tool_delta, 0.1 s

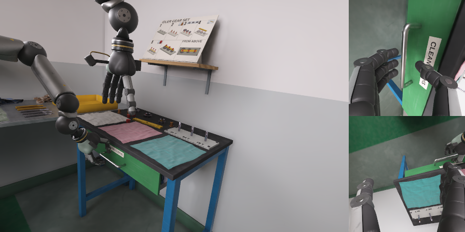R -149 119 531, 0 100 0, -62 0 78, 126, tips 0 -75 145, 23 74 147, 0 74 147, -23 74 147. L -282 425 763, 41 76 50, 50 -65 58, 31, tips 0 25 145, 23 -24 146, 0 -24 146, -23 -24 146. Base. Camera 1153, 3 25 97, 99 -11 0

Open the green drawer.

R500500500500500500500 L499500505500500500501t500501500i500500500m500500500r500500500
